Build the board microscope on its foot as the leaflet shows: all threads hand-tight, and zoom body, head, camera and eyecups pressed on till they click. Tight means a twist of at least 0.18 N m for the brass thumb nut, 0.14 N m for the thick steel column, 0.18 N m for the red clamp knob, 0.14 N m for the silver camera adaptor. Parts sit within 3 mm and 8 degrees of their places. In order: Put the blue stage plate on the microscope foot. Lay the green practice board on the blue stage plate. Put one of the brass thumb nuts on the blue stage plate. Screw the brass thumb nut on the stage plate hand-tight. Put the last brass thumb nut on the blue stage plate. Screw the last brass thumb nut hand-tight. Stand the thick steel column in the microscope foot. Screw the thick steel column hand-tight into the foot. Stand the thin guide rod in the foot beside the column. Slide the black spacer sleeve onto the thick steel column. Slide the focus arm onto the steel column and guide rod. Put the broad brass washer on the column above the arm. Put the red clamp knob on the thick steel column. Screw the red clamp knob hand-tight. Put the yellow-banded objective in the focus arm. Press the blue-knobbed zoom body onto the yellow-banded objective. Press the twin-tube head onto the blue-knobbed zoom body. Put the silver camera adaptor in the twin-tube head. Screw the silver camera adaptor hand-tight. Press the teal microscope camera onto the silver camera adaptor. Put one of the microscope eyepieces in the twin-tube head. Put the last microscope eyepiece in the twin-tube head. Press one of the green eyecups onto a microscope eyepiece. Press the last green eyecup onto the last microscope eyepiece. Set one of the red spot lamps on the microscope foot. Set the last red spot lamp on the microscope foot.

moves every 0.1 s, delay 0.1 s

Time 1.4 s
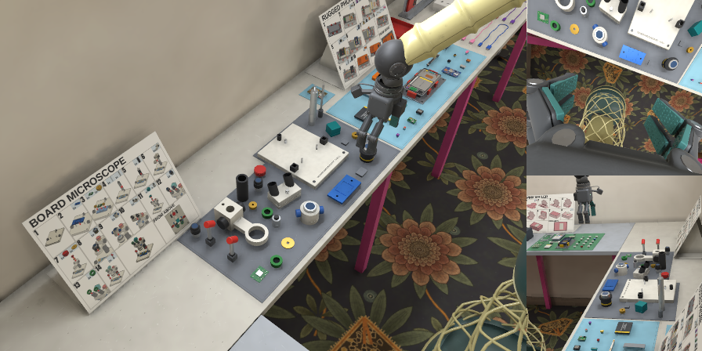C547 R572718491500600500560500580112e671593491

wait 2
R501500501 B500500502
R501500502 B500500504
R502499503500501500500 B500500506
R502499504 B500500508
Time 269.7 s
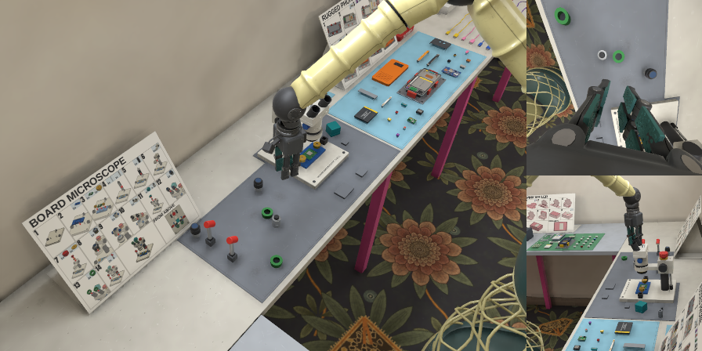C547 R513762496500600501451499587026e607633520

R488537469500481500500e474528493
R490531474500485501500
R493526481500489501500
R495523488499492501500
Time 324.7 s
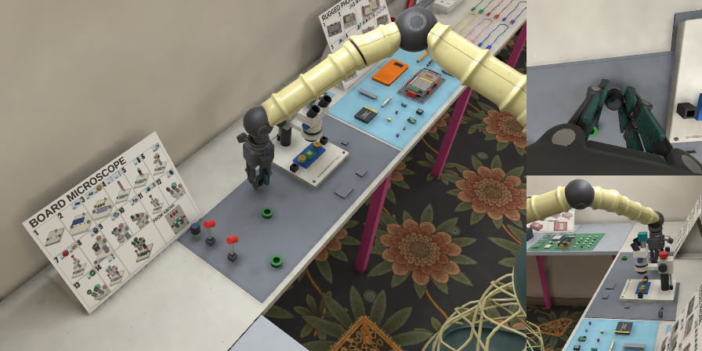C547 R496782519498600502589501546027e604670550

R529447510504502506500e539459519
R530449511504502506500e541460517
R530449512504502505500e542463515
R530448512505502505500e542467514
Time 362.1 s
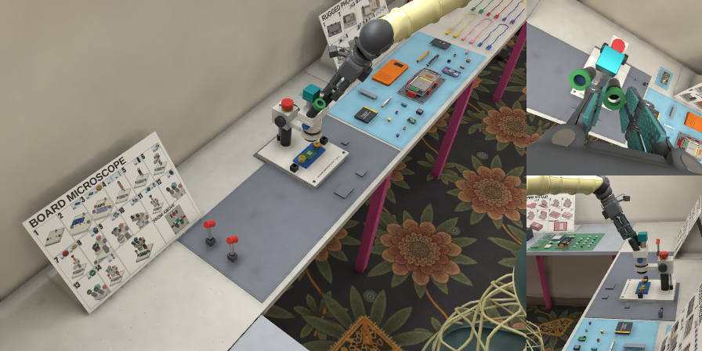C547 R551726550467590528550492586031e678651583

R499505500500499500500
R498505501
R498505501
R498505501
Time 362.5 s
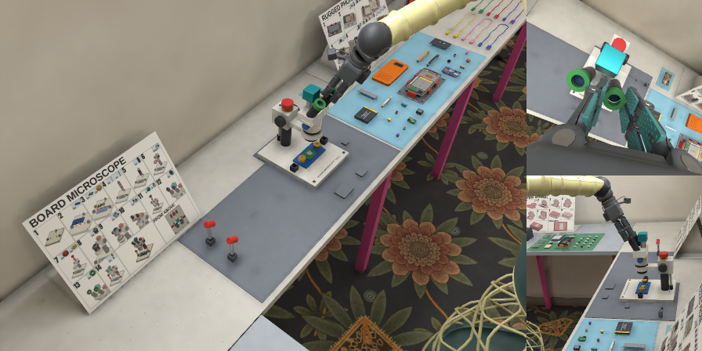C547 R551728551467590527550492586031e677651583

R498505501
R498504501
R498505501e497505502
R498506501
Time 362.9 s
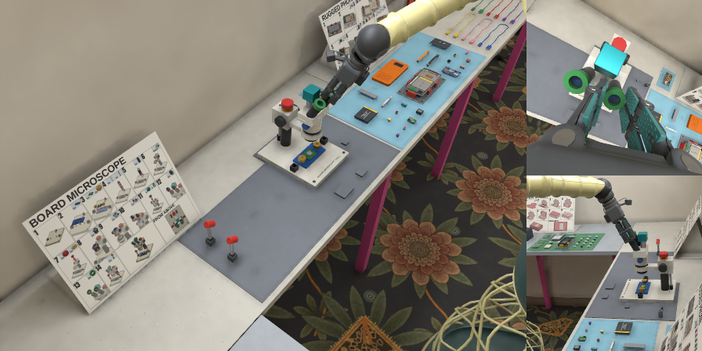C547 R550729551467590528550492586031e676652583

R500500500
hold
hold
hold
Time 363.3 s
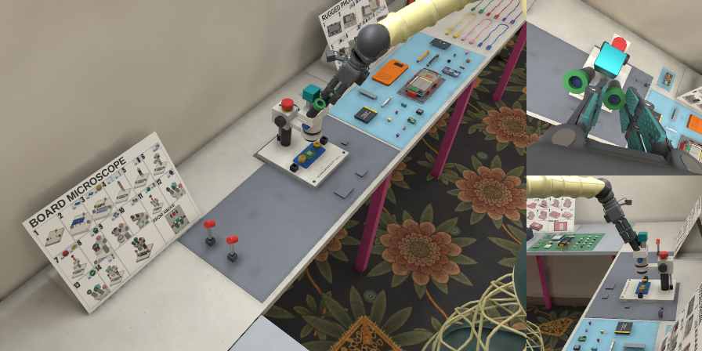C547 R550729551467590527550492586031e677652583

hold
hold
R499500499500500500515e499496498
R499500499500500500510
hold
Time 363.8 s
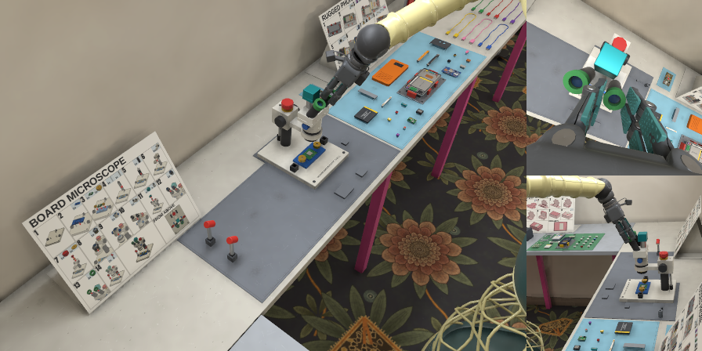C547 R550730551467590527550492586042e676651583

hold
R502496499
R504490497
R501483491500503500500
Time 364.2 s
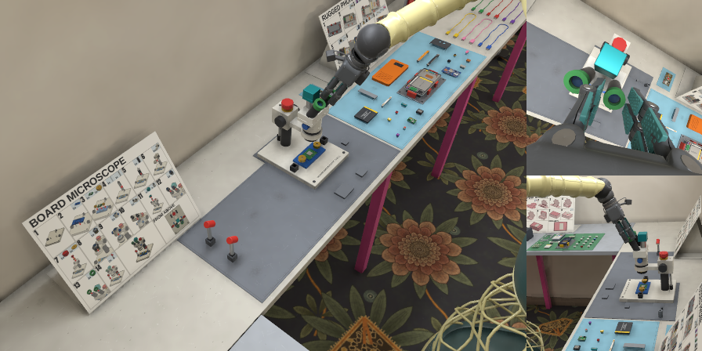C547 R551728551467590527550492586041e677651583

R492478482499508499500
R480480472498513498500e465470474
R470488462498518498500e449468465
R466498456497522498500e439470458
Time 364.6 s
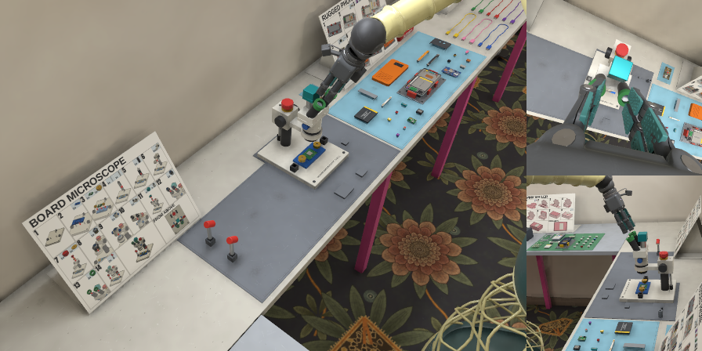C547 R543720540474592531565493576041e664639572

R466505455497523498500e438476455
R466511456497522499493e440485456
R467517456497521499500e442494459
R467521457496521500500e444500460
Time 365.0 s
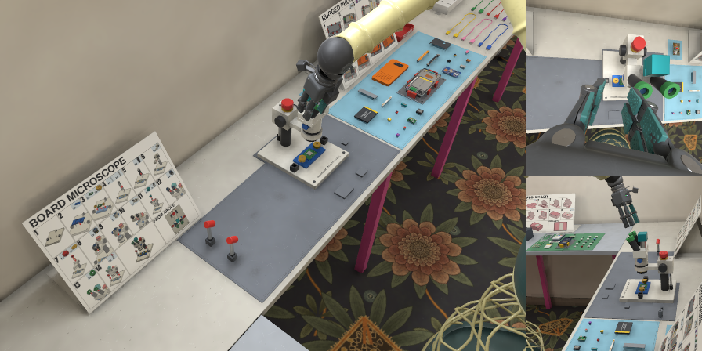C547 R529724520488593533586494550034e637632553

R468523458496521500500e448505461
R468523458497521500500e450509461
R468523458497521501500e453512462
R468523458496521501500e456515463
